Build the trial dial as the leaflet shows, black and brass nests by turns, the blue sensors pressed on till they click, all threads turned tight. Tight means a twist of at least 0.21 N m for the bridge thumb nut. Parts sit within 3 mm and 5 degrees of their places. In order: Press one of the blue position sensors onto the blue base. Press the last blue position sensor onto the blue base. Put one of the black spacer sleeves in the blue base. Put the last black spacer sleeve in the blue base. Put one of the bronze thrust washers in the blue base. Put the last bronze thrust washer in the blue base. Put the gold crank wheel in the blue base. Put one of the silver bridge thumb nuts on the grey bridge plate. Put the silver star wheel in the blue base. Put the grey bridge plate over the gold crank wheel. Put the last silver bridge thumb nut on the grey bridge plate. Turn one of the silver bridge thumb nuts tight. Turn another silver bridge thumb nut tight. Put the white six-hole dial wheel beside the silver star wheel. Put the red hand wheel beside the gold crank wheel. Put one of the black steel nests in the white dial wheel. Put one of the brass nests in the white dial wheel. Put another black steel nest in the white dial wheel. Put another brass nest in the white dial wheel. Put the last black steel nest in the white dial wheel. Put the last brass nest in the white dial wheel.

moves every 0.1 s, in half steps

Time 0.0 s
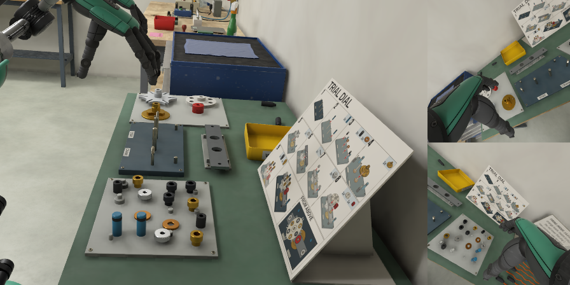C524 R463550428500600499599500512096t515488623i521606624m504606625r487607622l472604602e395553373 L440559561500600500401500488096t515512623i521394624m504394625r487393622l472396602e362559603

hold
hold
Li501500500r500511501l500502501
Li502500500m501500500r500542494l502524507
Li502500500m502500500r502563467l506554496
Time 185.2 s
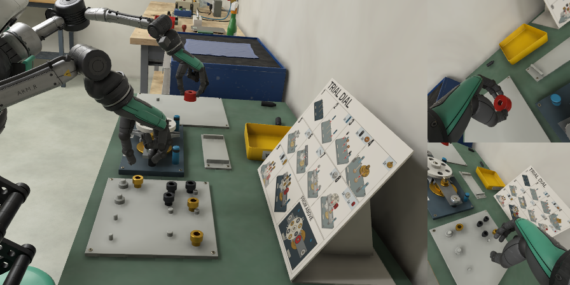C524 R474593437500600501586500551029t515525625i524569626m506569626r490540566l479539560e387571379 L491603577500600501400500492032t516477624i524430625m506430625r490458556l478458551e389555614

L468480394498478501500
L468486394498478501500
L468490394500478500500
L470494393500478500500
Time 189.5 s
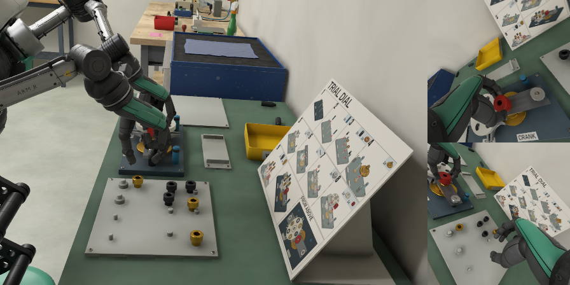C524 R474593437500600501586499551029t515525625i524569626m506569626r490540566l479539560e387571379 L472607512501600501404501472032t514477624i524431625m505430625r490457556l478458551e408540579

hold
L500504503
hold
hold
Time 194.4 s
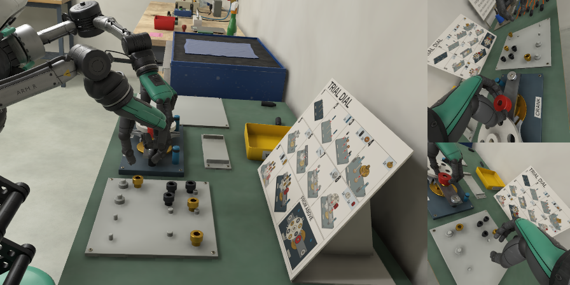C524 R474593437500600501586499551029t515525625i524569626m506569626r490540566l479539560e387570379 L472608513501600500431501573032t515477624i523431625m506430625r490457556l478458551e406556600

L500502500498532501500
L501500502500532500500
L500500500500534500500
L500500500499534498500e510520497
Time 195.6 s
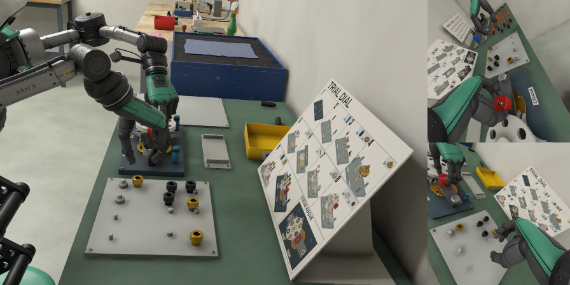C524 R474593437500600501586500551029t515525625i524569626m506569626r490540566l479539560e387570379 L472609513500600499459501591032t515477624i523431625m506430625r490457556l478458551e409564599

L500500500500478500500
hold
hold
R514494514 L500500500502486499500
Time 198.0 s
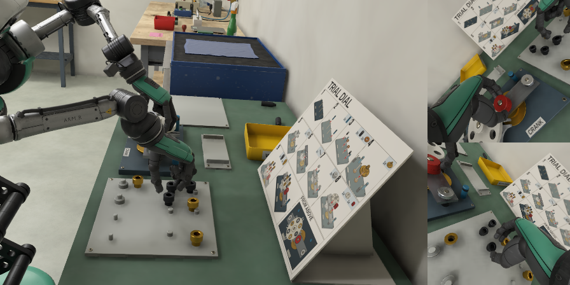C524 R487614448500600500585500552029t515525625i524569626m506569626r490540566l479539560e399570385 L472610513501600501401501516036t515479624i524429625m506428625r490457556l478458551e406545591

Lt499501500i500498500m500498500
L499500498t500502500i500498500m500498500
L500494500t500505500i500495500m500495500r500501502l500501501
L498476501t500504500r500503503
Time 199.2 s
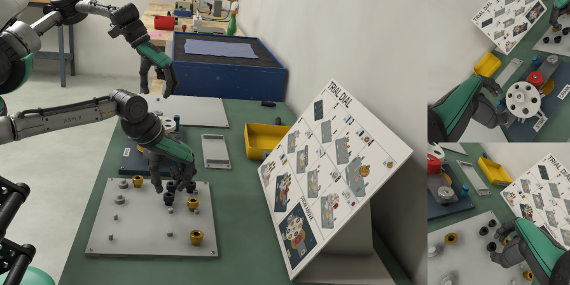C524 R487614448499600500585500552029t515525625i524569626m506569626r490540566l479539560e399570385 L469593546501600500403501525045t515484624i524424625m506424625r490460566l479461559e388550613

L488490605500506500500e443540551
L489494607501506502500e446540544
L489494607501506502500e449540536
L490496606501506502500e451542532
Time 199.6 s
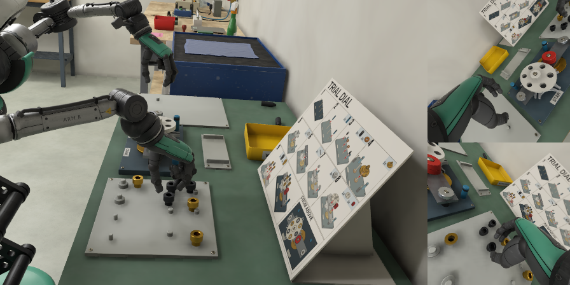C524 R487614448500600500585500552029t515525625i524569626m506569626r490540566l479539560e399570385 L466592566500600500404500529045t515484624i524424625m506424625r490459566l479461560e376559623

L490498606500506500500e456540525
L489498607500506500500
L489500607501506502500
L490500606501506502500
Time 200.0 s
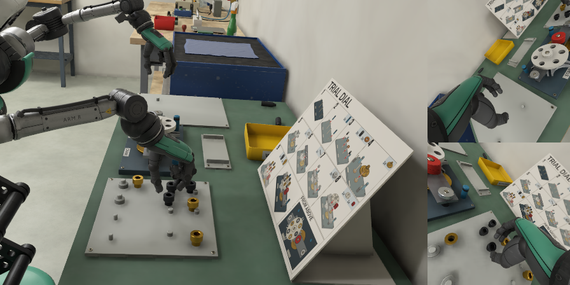C524 R487614448500600500585500552029t515525625i524569626m506569626r490540566l479539560e399570385 L464592592500600500406500533045t515484624i524424625m506424625r490459566l479461560e367567628

L491504600501506502500
L491506584502506499500
L494506562
L497504531
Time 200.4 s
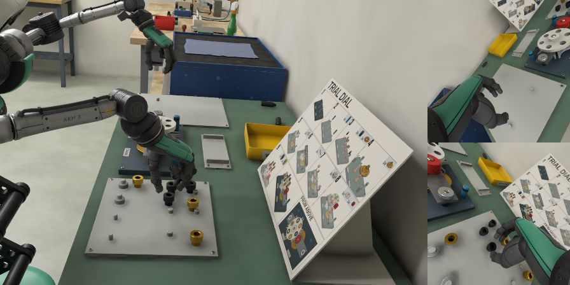C524 R487614448500600500585500552029t515525625i524569626m506569626r490540566l479539560e399570385 L462593608500600500407500537045t515484624i524424625m506424625r490459566l479461560e362572629

L499500508
hold
hold
hold
hold
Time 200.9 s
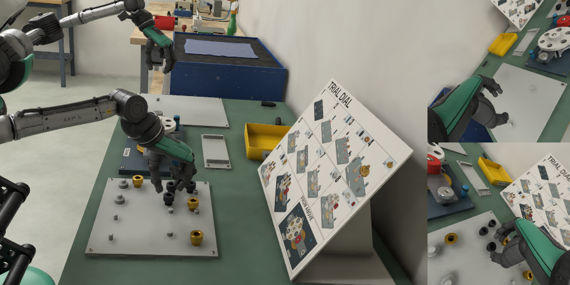C524 R487614448500600500585500552029t515525625i524569626m506569626r490540566l479539560e399570385 L462594608500600501407500536045t515484624i524424625m506424625r490459566l479461560e362572629

R500514500
R500528500502498499500t500503500i500496500m500497500
R499530498t500505500i500494500m500494500
R499522498t500505500i500494500
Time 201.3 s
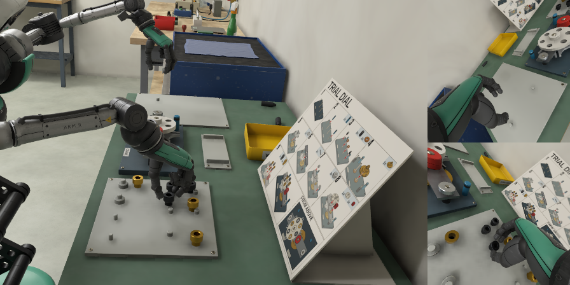C524 R487618448500600501585499553023t515527625i524565626m506566626r490540566l479539560e399571385 L462594608500600501407500536045t515484624i524424625m506424625r490459566l479461560e362572629

R500512500t500505500i500494500m500494500
R498504501t500500499i500499500m500497500
Rt501509497i499495498m500496498l500500499
Rt502519494i498492497m500493496r500500497l500500497
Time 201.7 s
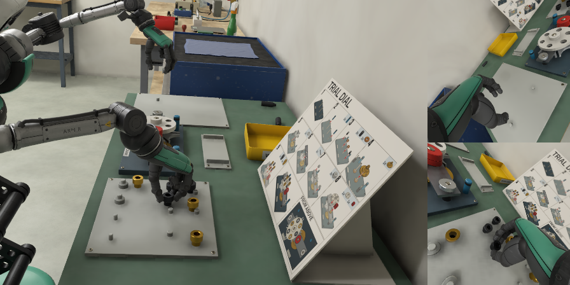C524 R487620448500600501585499553018t515529624i524562626m506562626r490540566l479539560e399572385 L462593608500600501407500536045t515484624i524424625m506424625r490459566l479461560e362572629

Rt503525491i498488496m500490495
Rr500500497l501500497
Rt502523492i498488496m499489495r500500497l501501498
Rr500500497l501501498
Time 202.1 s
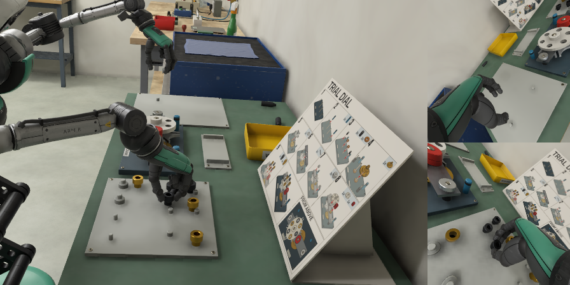C524 R487620448500600501585499553015t515531624i524562626m506562625r490540562l479540556e399572385 L462593608500600501407500536045t515484624i524424625m506424625r490459566l479461560e362572629

R500496500r500500497l500500498
R500486500
R498472504r500501497l500500498
R495450519
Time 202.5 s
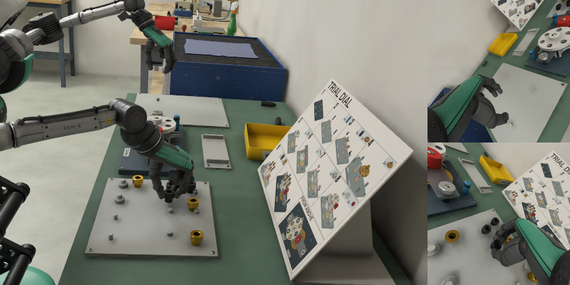C524 R487617448500600501585499553015t515531624i524562626m506562625r491540559l479540553e399571385 L462593608500600501407500536045t515484624i524424625m506424625r490459566l479461560e362572629

R489434540e513470516
R483434565r499501499l500501498e520464522 L498500501
R477446586e531464532
R474464598e535468536
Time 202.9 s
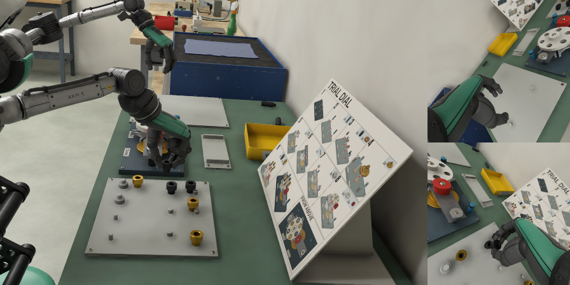C524 R484605461500600501585499553015t515531624i524562626m506562625r490541557l478541551e403565389 L462594608500600501407500536045t515484624i524424625m506424625r490459566l479461560e362572629

R473470604t501522492r500502499e536466541
R472480605e537462549
R470486606 Le499494498
R470492606
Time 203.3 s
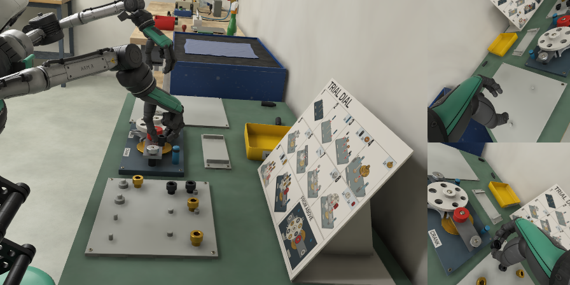C524 R478600484500600501585500553015t515531624i524562626m506562625r490543556l478541551e411557399 L462594608500600501407500536045t515484624i524424625m506424625r490459566l479461560e362572629

R473492607
R472498605500500500500
R472498605
R472500605e531476583
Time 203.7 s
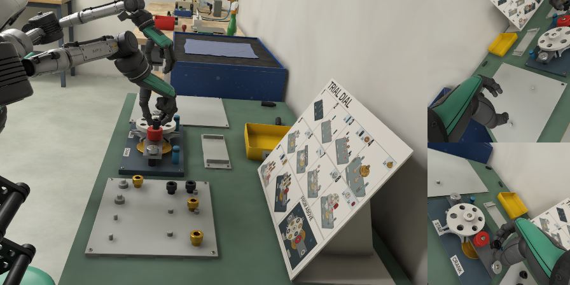C524 R473599504500600500585500553015t515531624i524562626m506562625r490543556l478541551e419552414 L462594608500600501407500536045t515484624i524424625m506424625r490459566l479461560e362572629

R473502600e526478582
R481520569e517490556
R491536533
R496528508
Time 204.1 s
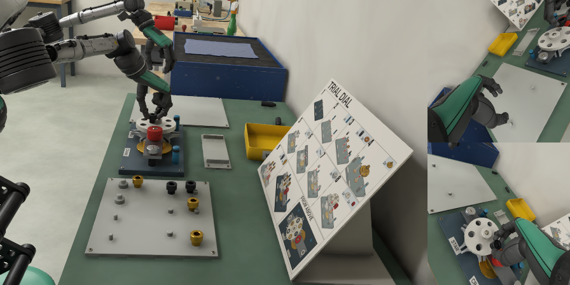C524 R469602522500600500585500553015t515531624i524562626m506562625r490543556l478541551e424549427 L462594609500600501407500536045t515484624i524424625m506424625r490459566l479461560e362572629

R500510500
hold
hold
R506502498503500497500
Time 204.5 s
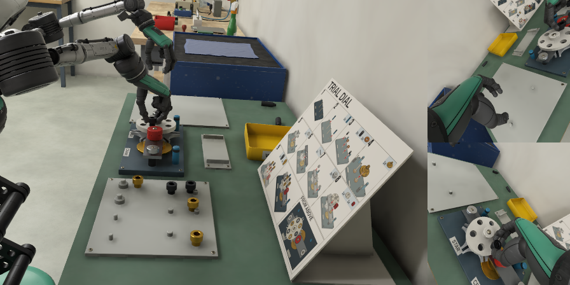C524 R469605522500600500585500553015t515531624i524562626m506562625r490543556l478541551e424550427 L462594608500600501407500536045t515484624i524424625m506424625r490459566l479461560e362572629

R513504494505500493500
R512504496
R504504499
R498508501
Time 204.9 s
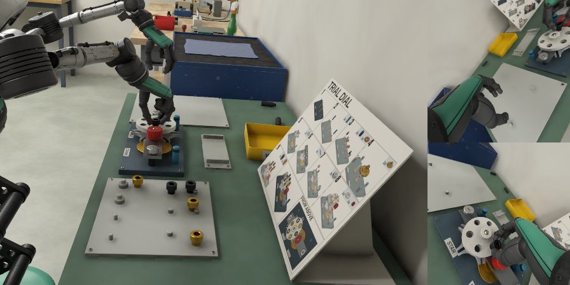C524 R471606522503600503585496553015t515531624i524562626m506562625r490543556l478541551e424551426 L462594608500600501407500536045t515484624i524424625m506424625r490459566l479461560e362572629

R498510501
R499508498
R499502498
hold
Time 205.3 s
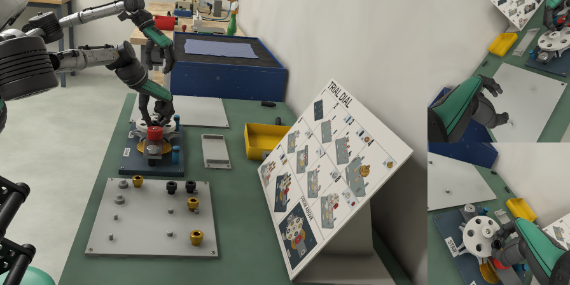C524 R471608522503600503585496553015t515531624i524562626m506562625r490543556l478541551e424551426 L462594608500600501407500536045t515484624i524424625m506424625r490459566l479461560e362572629

hold
hold
R500504500t500517495i499490497m500492497
R500510500t500506499i500497499m500497499
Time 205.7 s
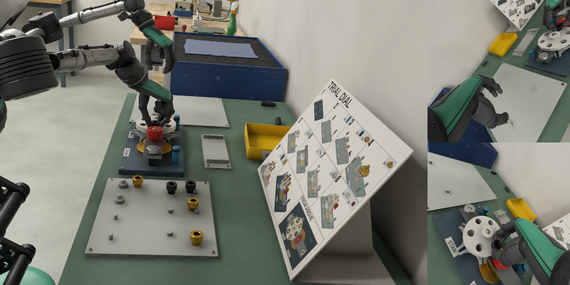C524 R471608522503600503585496553015t515531624i524562626m506562625r490543556l478541551e425552426 L462594608500600501407500536045t515484624i524424625m506424625r490459566l479461560e362572629

Rt500499500i500501500m500501500
Ri499502500m500501500
Rt501499500i499502500m500502500
R499496498t500501500i499500500m500499500
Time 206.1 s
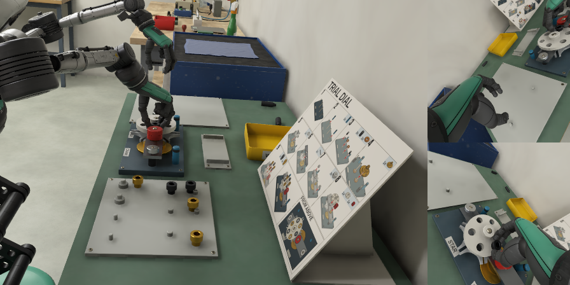C524 R471609522503600503585496553020t515529624i524564626m506564625r490543556l478541551e425552426 L462594608500600501407500536045t515484624i524424625m506424625r490459566l479461560e362572629

R500480490500496500500t500497500i500503500m500502500
R498464476500488500500t500495500i500506500m500504500r500499504l500500502
R497464446500476500500t500495500m500505500l500499503
R496476416498468501500t500498500r500497504l501498506e469518417
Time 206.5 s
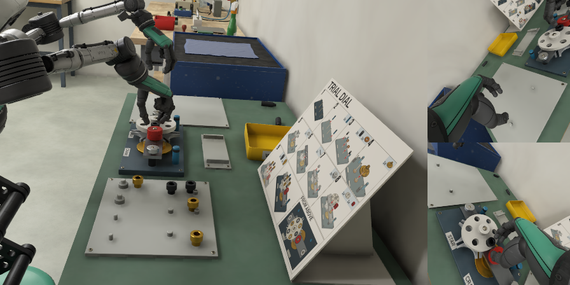C524 R470603516503600503579496561028t515525624i523569626m506568626r490542559l478541553e422553419 L462594609500600501407500536045t515484624i524424625m506424625r490459566l479461560e362572629

R496488400498464501500i501500500r500499505l500499504e463530409
R498492399498462501500i500499500r500499505l500500503e459540412
R496498400498460501500m501500500r500500504l500500502e460542425
R496502400498460501500
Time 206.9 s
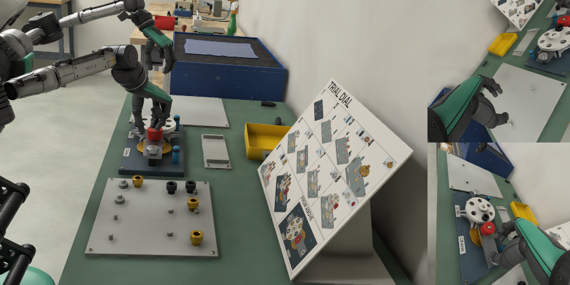C524 R470602495502600502560497580029t515524624i524569626m506569626r490540565l478540557e414560401 L462594608500600501407500536045t515484624i524424625m506424625r490459566l479461560e362572629

R495506399498462501500l500500502
R495512399497462503500r500500501l501500501
R496526403497462503500l501500501
R496538413497462503500e472528471
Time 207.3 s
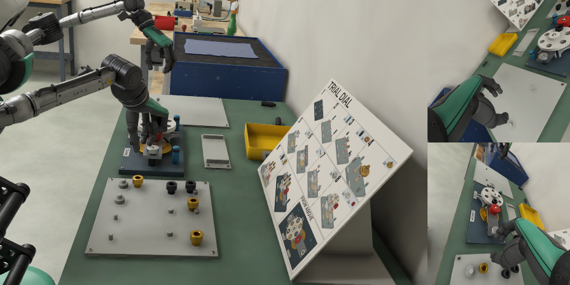C524 R468605474501600501535498594029t515524624i523569626m507569626r490540566l479540559e405569390 L462593608500600501407500536045t515484624i524424625m506424625r490459566l479461560e362572629

R498548440498468501500
R499546467498476501500
R499534486498486501500
hold
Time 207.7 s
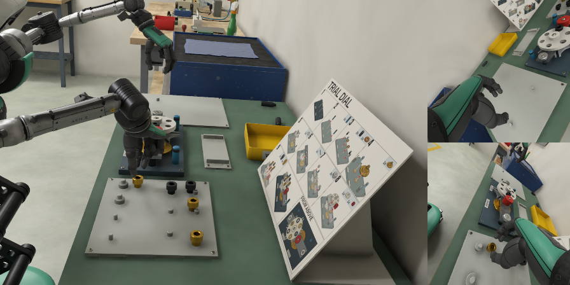C524 R468614465500600501518499598029t515524624i523569626m507569626r490540566l479539559e403573387 L462594608500600501407500536045t515484624i524424625m506424625r490459566l479461560e362572629

hold
hold
hold
R500514500
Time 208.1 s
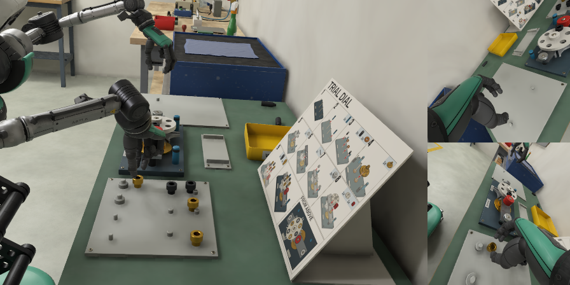C524 R468614465500600500517500598029t515524624i523569626m507569626r490540566l479539559e403573387 L462594608500600501407500536045t515484624i524424625m506424625r490459566l479461560e362572629

R500528500t500502500i500496500m500496500
R500530500t500505500i500494500m500494500
R500522500i500494500m500494500
R500512500t500504500i500494500m500494500
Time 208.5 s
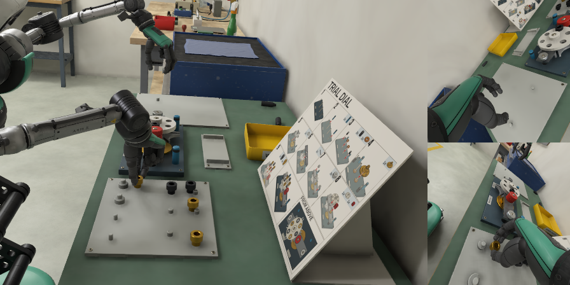C524 R468619465500600500518500598020t515528624i523563626m507564626r490540566l479539559e403575387 L462594608500600501407500536045t515484624i524424625m506424625r490459566l479461560e362572629

R499504498t500499500i500494500m500499500
Rt501504499i500497499m499497499
Rt502515496i499495498m499494497r500500498l500500498
Rt503523493i498492497m499490496r500500497
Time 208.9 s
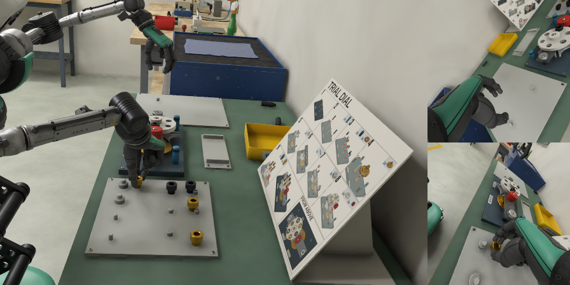C524 R468620465500600500518500598017t515529624i524561626m506561625r490540566l479539559e403575387 L462594608500600501407500536045t515484624i524424625m506424625r490459566l479461560e362572629

Rt502517495i499493497m500493497r500500497l501500497
Rt502517495i499491497m500491497r500500497
Rr500500497l501500498
R500498500t501518494i498490497m500491496r500500497l500500498
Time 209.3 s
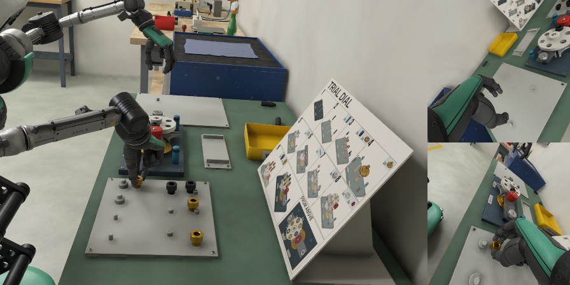C524 R468620465500600500518500598016t515530624i524561625m506561626r490540562l479540556e403575387 L462594608500600501407500536045t515484624i524424625m506424625r490459566l479461560e362572629

R500488500m500491496r500500497l500500498
R500474503500498500500t502519494r500500497l500500498
R498450517500494500500t502520494m499490496r500501497l500501498
R496434534500492500500l500501498e521472519
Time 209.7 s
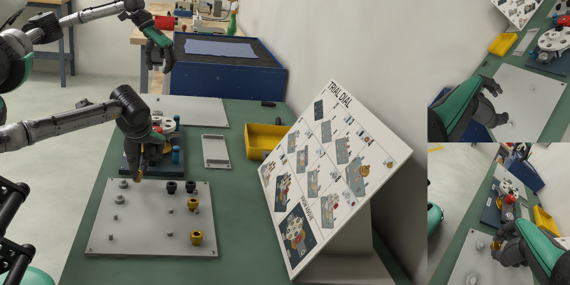C524 R468614466500600500516500599016t515530624i524560625m506561626r491540558l479540553e404574388 L462594608500600501407500536045t515484624i524424625m506424625r490459566l479461560e362572629

R494432556500490500500t502521493i498490496m499490495e534468532
R492442579500490500500i498489496r499501499l500501499e544468544
R489456594500488500500m500489495e547470552
R488468600500488500500e545470556
